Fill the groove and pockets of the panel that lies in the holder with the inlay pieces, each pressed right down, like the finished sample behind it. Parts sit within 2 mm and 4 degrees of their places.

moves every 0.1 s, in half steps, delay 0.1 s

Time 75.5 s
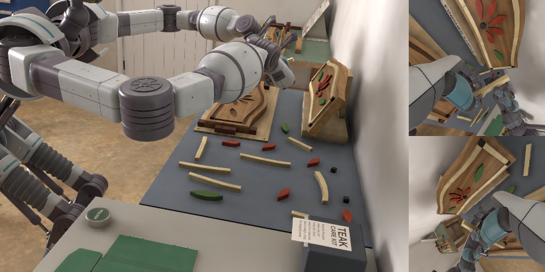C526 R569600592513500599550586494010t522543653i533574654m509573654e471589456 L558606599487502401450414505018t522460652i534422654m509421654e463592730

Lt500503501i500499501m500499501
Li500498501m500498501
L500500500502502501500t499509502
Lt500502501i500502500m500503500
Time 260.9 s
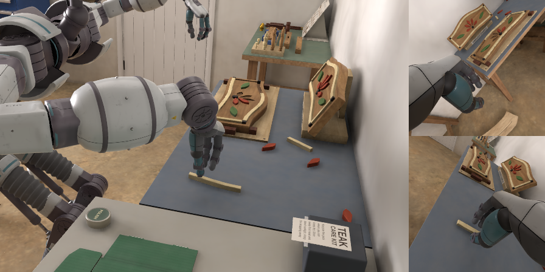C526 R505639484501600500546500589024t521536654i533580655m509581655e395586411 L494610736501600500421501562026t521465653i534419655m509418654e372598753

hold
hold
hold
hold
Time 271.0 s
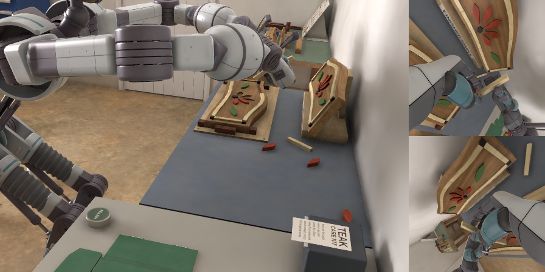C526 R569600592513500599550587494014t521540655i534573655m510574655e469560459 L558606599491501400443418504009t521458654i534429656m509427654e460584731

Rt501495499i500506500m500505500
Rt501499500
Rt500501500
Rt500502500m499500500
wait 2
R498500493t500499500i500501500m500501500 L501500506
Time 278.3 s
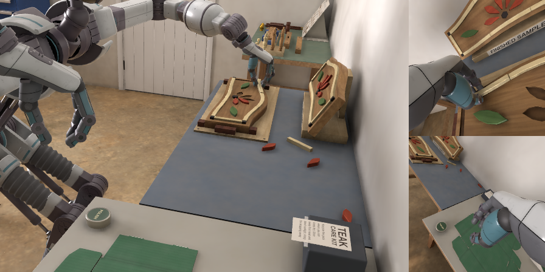C526 R438586413500600500598500522023t521536654i534579655m509580655e325598421 L563639663505600505400504501009t522458654i534429656m509427654e448580739

Lm500499500
Lt501501500i500499500m500498500
Li500498500m500498500
Lt500505500i500495500m500495500
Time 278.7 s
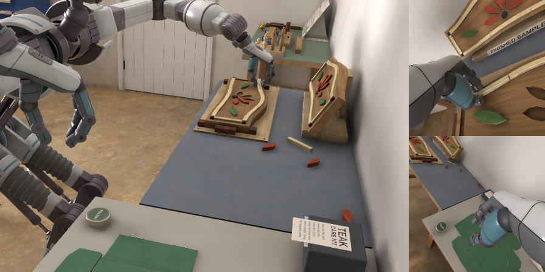C526 R438586413500600500598500522023t521536654i534579655m509580655e325598421 L563639663505600505400504501013t522460654i534428656m509426654e448580739

Lt500503499i499493499m500496500
Lt500501499i499496499m500498500
hold
L500490500499500502500t500499500
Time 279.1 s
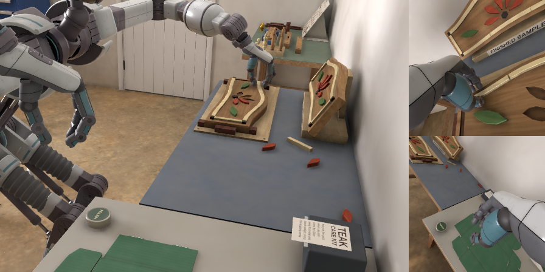C526 R438586413500600500598500522023t521536654i534579655m509580655e325598421 L563639663505600505400504501021t522463653i534422655m509422655e448580739

L500474500496502502500
L489472494493504505500
L467488483491506508500e485494506
L464506481492506506500e485496506
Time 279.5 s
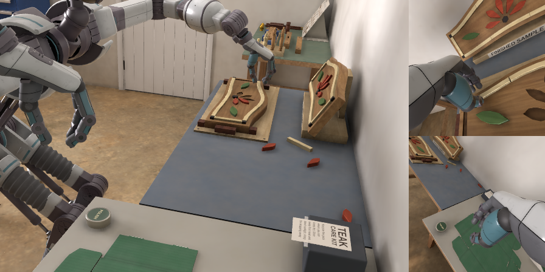C526 R438586413500600500598500522023t521536654i534579655m509580655e325598421 L562635663503600503400503503019t522462653i533422655m509422654e447579739

L482520490
L496524499
hold
L500506500
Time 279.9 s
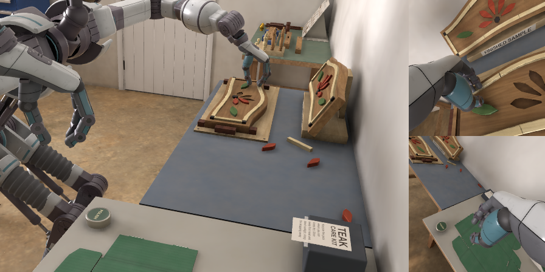C526 R437586413500600500598500522023t521536654i534579655m509580655e325598421 L557638660500600499400500505019t522462653i533423655m509422654e445580741

hold
hold
L500484500i501500500m501500500
L500464500500500500500
L500468500
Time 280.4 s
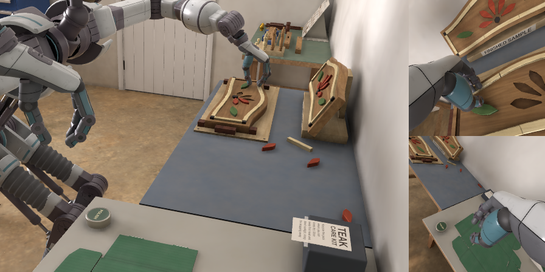C526 R438586413500600500598500522023t521536654i534579655m509580655e325598421 L557637660500600499400500505019t522462653i533422655m509422654e445579741

hold
hold
Lm499500500
hold
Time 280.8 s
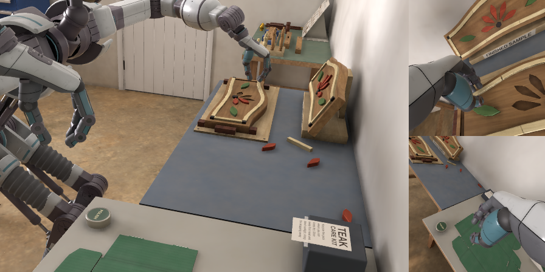C526 R437586413500600500598500522023t521536654i534579655m509580655e325598421 L557633660500600499400500505019t522462653i534423655m510422654e444579741

hold
Lt505498500i500494501m500499500
Lt533483496i502468502m501485505
Lt557462482i504433490m501446505
Lt557442462i503419475m499411488
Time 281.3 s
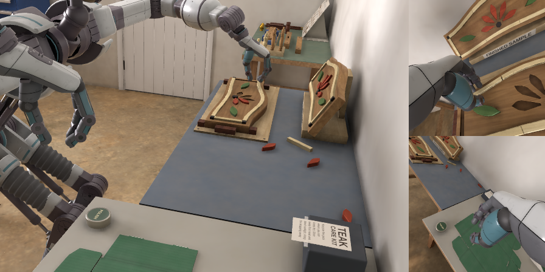C526 R438586413500600500598500522023t521536654i534579655m509580655e325598421 L557633660500600499400500505022t530459653i535414656m509419656e445579741

Lt529432448i501435467m497415475
Lt498443453i499464473m496439466
Lt490468472i500485485m498472477
Lt492491493i500496496m499490490
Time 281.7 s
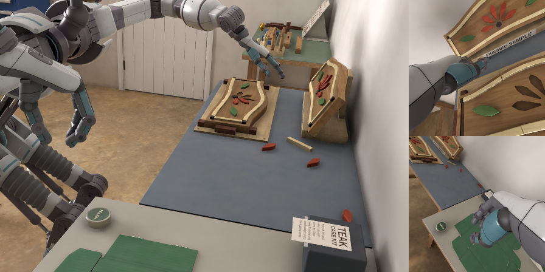C526 R438586413500600500598500522023t521536654i534579655m509580655e325598421 L557633660500600499400500505040t588387602i537330627m507322638e445579741

Lt494503507i502507508m500528519
Lt491515518i502521518m500598523
Lt480521521i503527521m501633477
Lt471521516i502527518m501604432
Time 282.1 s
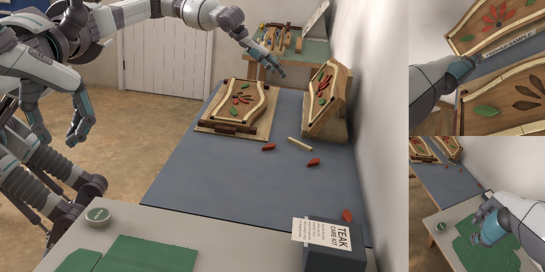C526 R438586413500600500598500522023t521536654i534579655m509580655e325598421 L557633660500600499400500505020t575380601i539333630m506347650e445579741

Lt477515508i501519511m501545431
Lt486509503i500512506
Lt494503500i499506502m500499491
Lt499503501m500500497
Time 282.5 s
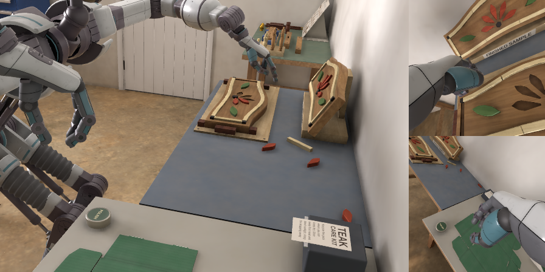C526 R438586413500600500598500522023t521536654i534579655m509580655e325598421 L557633660500600499400500505000t546402617i541361649m507450583e445579741

L502500491500502500500t500502500
L505500478500504500500
L512502453500512500500
L519502423500522500500e548486470
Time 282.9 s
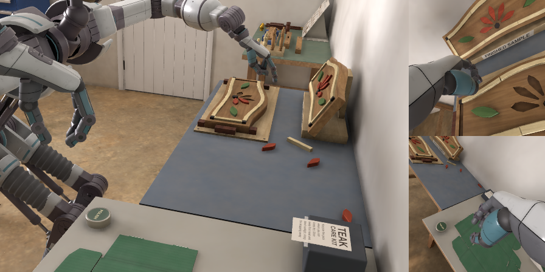C526 R438586413500600500598500522023t521536654i534579655m509580655e325598421 L558633658500600499400500507000t545404618i540364649m507450580e446579740

Re504506498 L526502399500530500500e564482460
L530502388500538500500e572484450
L530504382500544500500e574490444
L530502382500548500500e574490442
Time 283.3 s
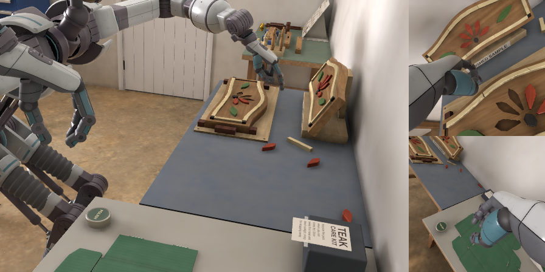C526 R438586413500600500598500522023t521536654i534579655m509580655e325599421 L563633638500600499404500529000t545405617i540364649m507450580e459575731

L530504382498550499500e575494434
L531502380498548499500
L531502380498546499500
L529502379498546499500e571506416
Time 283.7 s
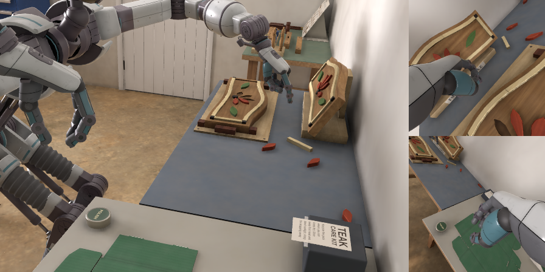C526 R438586413500600500598500522023t521536654i534579655m509580655e326599421 L569634612499600500421499561000t545405617i540363649m507450580e476574717

L529510386500540500500
L527514395498534499500
L518526422498524499500
L511528458498512499500
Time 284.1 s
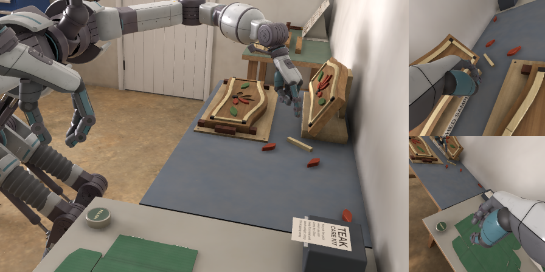C526 R437586413500600500598500522023t521536654i534579655m509580655e325598421 L575636587499600500443499582000t545405617i540363649m507450580e491577698

L504522485498504499500e509506486
hold
L499500502
L499502502500500500500
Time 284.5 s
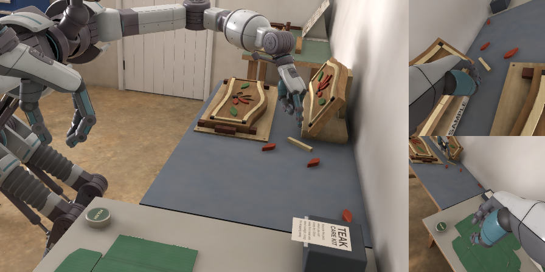C526 R438586413500600500598500522023t521536654i534579655m509580655e325598421 L577640581500600500448500585000t545405617i540363649m507450580e494579693

hold
L494514492
L481534476
L477546471499500502500
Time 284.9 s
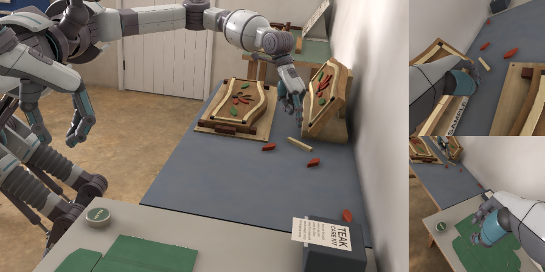C526 R438586413500600500598500522023t521536654i534579655m509580655e325598421 L576641581500600500448500585000t545405617i540363649m507450580e494579693

L488542483
L497530497
L500520503
L498510499
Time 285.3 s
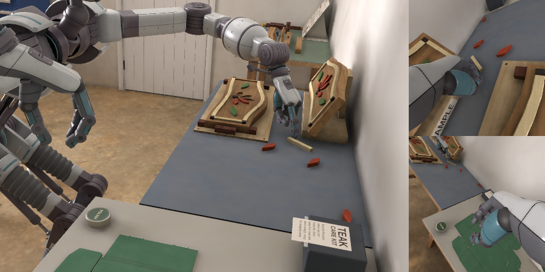C526 R438586413500600500598500522023t521536654i534579655m509580655e325598421 L573650577499600499448500585000t545405617i540363649m507450580e495583692

L495502493e501494498
L485502487e501490498
L477500481i501501501e501492498
L472500477e504490493
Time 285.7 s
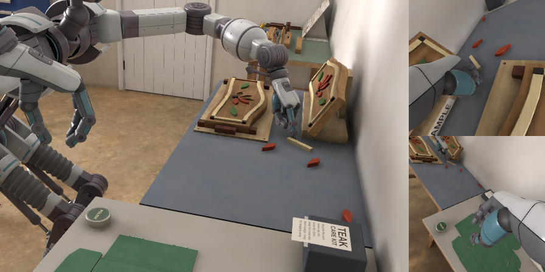C526 R438586413500600500598500522023t521536654i534579655m509580655e325599421 L571651576499600499448501585000t545405617i540363649m507450580e495583692

L471500476e502492494
L475500480
L485504487
L497498495
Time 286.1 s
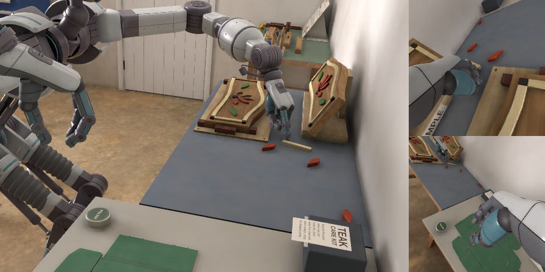C526 R437586413500600500598500522023t521536654i534579655m509580655e325598421 L566651571499600499448501585000t545405617i540364650m507450580e495582691

L502492501i500501500
L503476503
L503454503
L513436516i500499500e494474508
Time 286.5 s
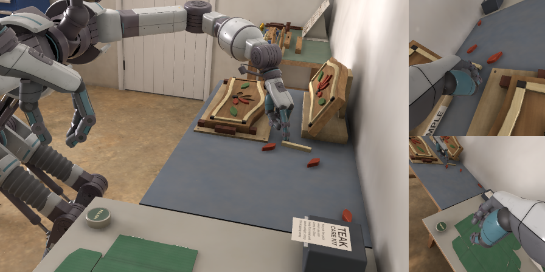C526 R438586413500600500598500522023t521536654i534579655m509580655e325598421 L565649571499600499448500585000t545405617i540365650m507450580e495581691

L530426543e489474517
L532440547e489482517
L517472527e496488505
Le500496500
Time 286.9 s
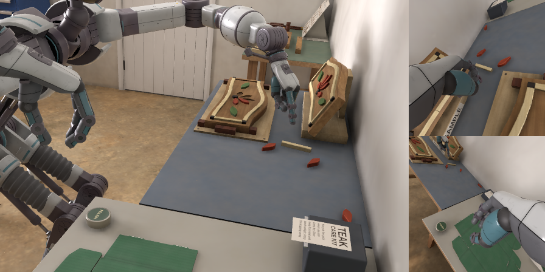C526 R438586413500600500598500522023t521536654i534579655m509580655e326599421 L570635578499600499448501585000t545405617i541364650m507450580e493576694

Re500500500 L501502498
hold
hold
L499500502
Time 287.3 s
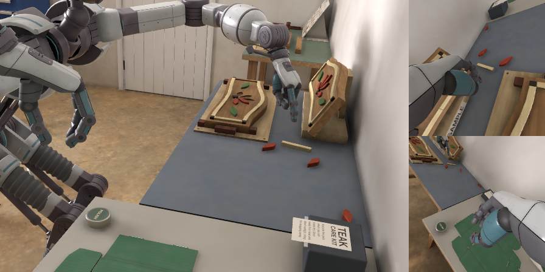C526 R438586413500600500598500522023t521536654i534579655m509580655e326598421 L571634578499600499448500585000t545405617i540364650m507450580e493575694

L499494502
hold
L500498500
hold
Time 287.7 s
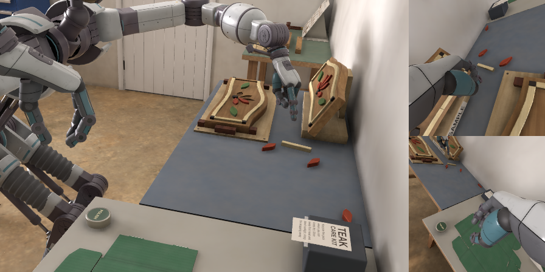C526 R438586413500600500598500522023t521536654i534579655m509580655e325598421 L571633578499600499448500585000t545405617i540364650m507450580e493575695

hold
Lt499500500
Lt499508509i499501500m500501505
Lt496533528i496503502m500498530
Lt488578538i495504503m500468563
Lt485589528i495505503m501428566
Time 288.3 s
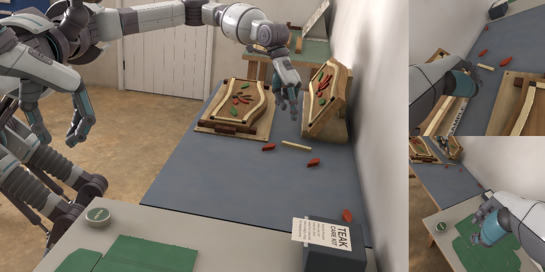C526 R438586413500600500598500522023t521536654i534579655m509580655e325598421 L571633578499600499448500585000t543421635i538365651m507452598e493575694

Lt483576509i496505502m502431544
Lt487538498i498503501m502455513
Lt492520495m501479500
Lt496509497m500487499
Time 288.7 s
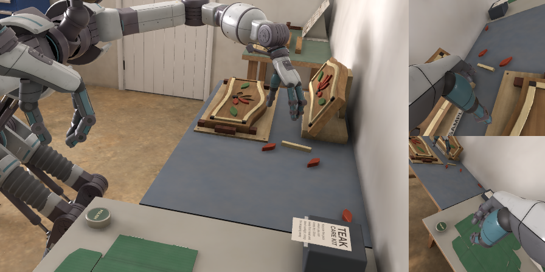C526 R438586413500600500598500522023t521536654i534579655m509580655e325598421 L571633578499600499448500585110t524506654i534370653m509381655e493575694

hold
Lt499503499
L500500497500502500500t499495501i500506501m500504500
L495500491500504500500t500490501i500509501m500509500
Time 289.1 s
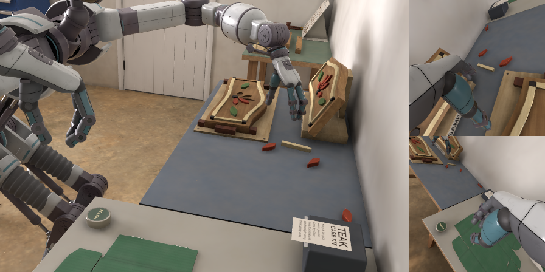C526 R438586413500600500598500522023t521536654i534579655m509580655e325598421 L571633578499600499448500586119t521513652i534370653m509370654e493575694

L489500478500510500500t500487501i500512501m500511500
L481500461500522500500t500488500i500511500m500511500
L476500447500534500500t500489500i500510500m500511500
L476500441500542500500t500489500i500510500m500511500
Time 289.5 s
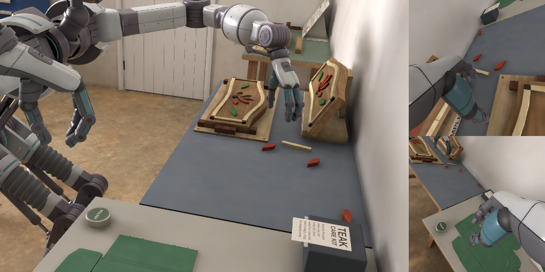C526 R438586413500600500598500522023t521536654i534579655m509580655e325598421 L567633572499600499459500591094t521499653i534385655m509383654e494576692

L476502441502544501500t500489500i500511500m500511500e527518445
Re500500500 L480500442500544500500t500489500i500511500m500511500e527516442
L487500443500546500500t500489500i500511500m500512500e528520435
L503504446500546500500t500490500i500511500m500512500e531524422
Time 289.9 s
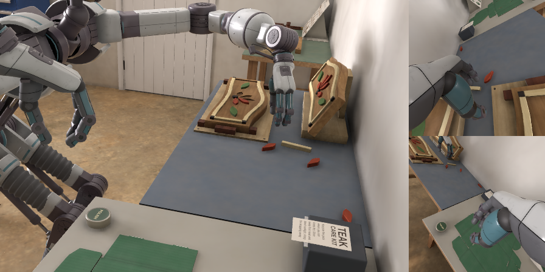C526 R438586413500600500598500522023t521536654i534579655m509580655e325598421 L563633560500600499492501600068t521486653i534398655m509397654e500580681

L523500449500546500500t500491500i500511500m500512500
L545500462502544501500t500491500i500512500m500511500
L556506473502542501500t500491500i500512500m500511500
L554518482501538498500t500491500i500505500m500510500
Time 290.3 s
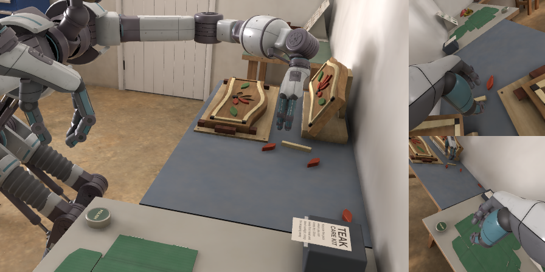C526 R438586413500600500598500522023t521536654i534579655m509580655e325598421 L569633550499600499526501597043t521474653i534412655m509411654e507586661

L543528489501532498500t500491500i500505500m500505500
L524528496501518498500t500497500i500503500m500503500e506506445
L508520499t500497500
Lm500502500
